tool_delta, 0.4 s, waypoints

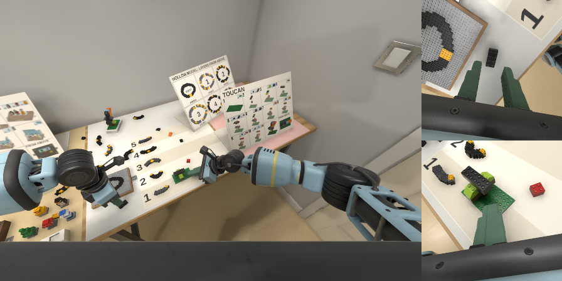R -83 569 324, -79 60 10, 12 0 99, 0. L -334 528 199, 0 100 0, 74 0 -67, 30. Base. Head 0 48. Camera 588, 0 74 67, 100 0 0

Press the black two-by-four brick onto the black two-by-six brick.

R495500504501498500500 L500500532500500500500 E503500
